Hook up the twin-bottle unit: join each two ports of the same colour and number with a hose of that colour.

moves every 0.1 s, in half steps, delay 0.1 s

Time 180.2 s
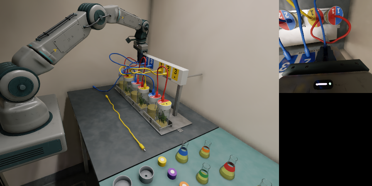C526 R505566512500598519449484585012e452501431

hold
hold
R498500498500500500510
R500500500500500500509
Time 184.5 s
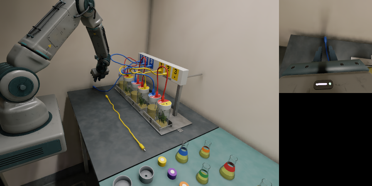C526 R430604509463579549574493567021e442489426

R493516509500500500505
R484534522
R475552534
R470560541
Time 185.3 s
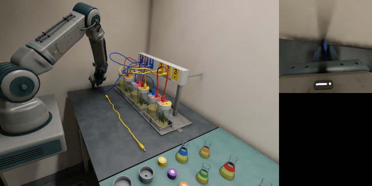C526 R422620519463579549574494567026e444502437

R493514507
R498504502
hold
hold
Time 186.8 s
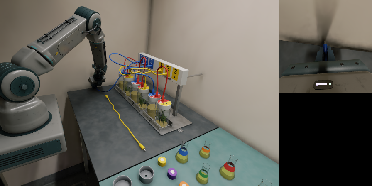C526 R421621520462579549574493567012e444504438

R524464476498492478500
R528458481493484468500
R537452483488480459500
R543444488486476455500
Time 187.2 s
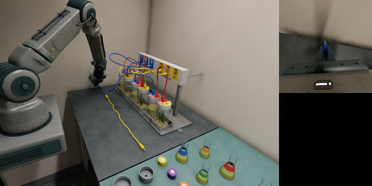C526 R427614515472585544566484573012e431493436

R547440490484474453500
R549438492482472451500
R550438494482472451500
R550440496480472452500
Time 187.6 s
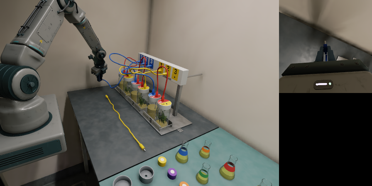C526 R436602513495595531544474586012e410486436

R552440497480472452500
R552440499478472452500
R552442501478472452500
R557446505480474452500
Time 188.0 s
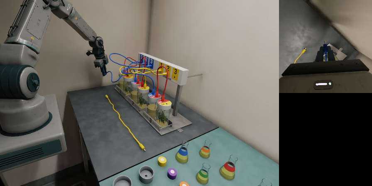C526 R446591512518596521521475595012e400486436

R559450507480474452500
R561454511481476449500
R563460512483478447500
R566468514487480449500
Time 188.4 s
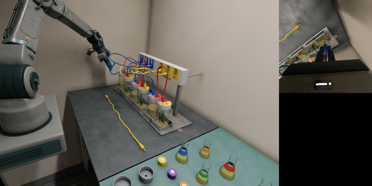C526 R458581514547587514497486599012e390490439

R564478514490482453500
R560490515492486461500
R549500514497488468500
R533510509500492480500
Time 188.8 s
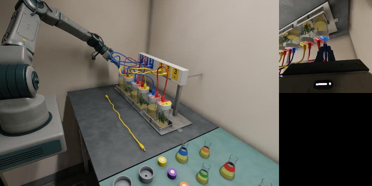C526 R472576517572567515481498598012e380502446

R518516502501496488500
R508512499
hold
hold
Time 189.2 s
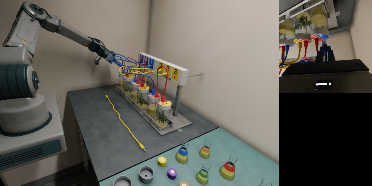C526 R475579518577561518478500597012e377506448

R500500498
hold
hold
hold
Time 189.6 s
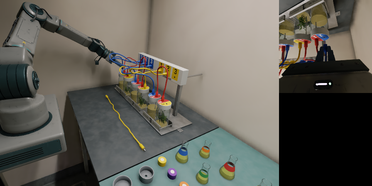C526 R475579518577561518478500598012e378506448

R502508498
R502518498498500502500
R502522498
R500518498
R500518498
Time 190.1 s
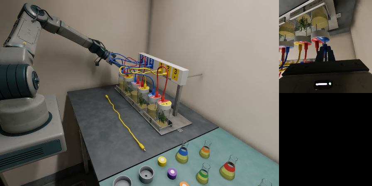C526 R475582518576562517478500598012e378507449

R500520500500500502500
R500522500500500504500
R500526500499500506500
R500522500
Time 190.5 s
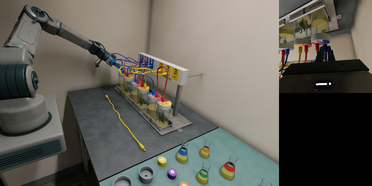C526 R475584518576562518478499598012e378508450

hold
hold
R500534500497500508500
R502546502495500512500
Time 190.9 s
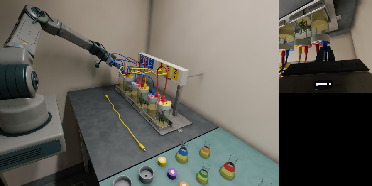C526 R475584518576562518478499598012e378509450

R502550502495500512500
R502552500
hold
hold
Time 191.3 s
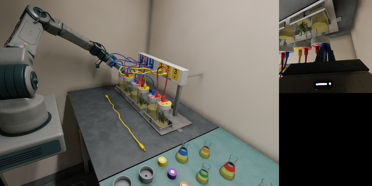C526 R476586518575564518478499598012e380509450

R502540502495500510500
hold
hold
R500526500498500502500
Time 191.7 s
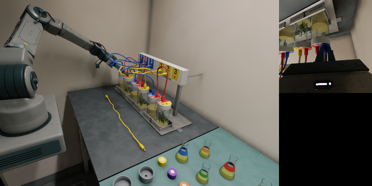C526 R476586518574564517478499598012e380508450

R498512500498500496500
R498502500498500496500
R498496500500500498500
R500494500
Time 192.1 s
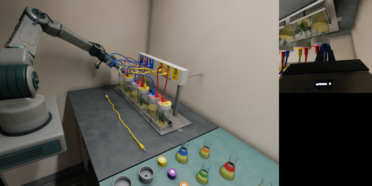C526 R475586518577562517478500598012e377510450

hold
hold
hold
R500498500500500498510
R498500500500500500509
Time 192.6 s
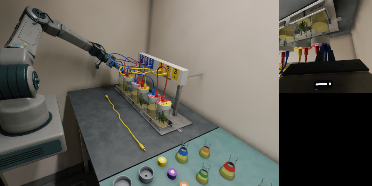C526 R475586518576562517478500598012e378510450

hold
hold
hold
hold
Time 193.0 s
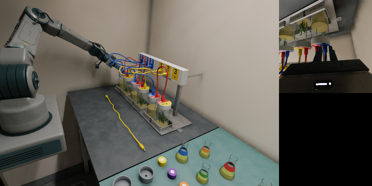C526 R475586518576562517478500598021e378510450

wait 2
R484496495
R465492491500498498500
R446492483496490498500
R438496476490482497500
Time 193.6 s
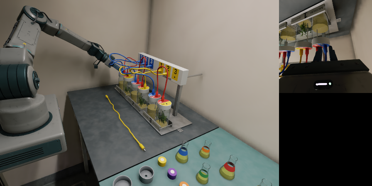C526 R472586517576562517478500597021e375509449

R437504466484470495500
R438512457479462492500
R449520448475456494500
R459528445472454497500
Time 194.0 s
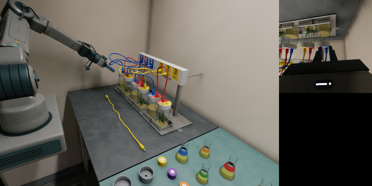C526 R458587509574561527456513589021e361503439

R475532444470452499500
R481536445470452501500
R489538447470452503500
R495538448468452505500
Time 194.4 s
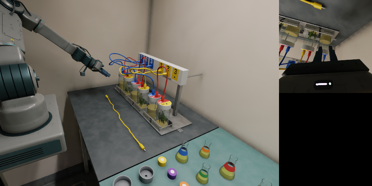C526 R452593498563568538430530564021e362497435

R500538452468452507500
R502536454471450509500
R502534458473448512500e582462501
R504532459475448514500e594462500
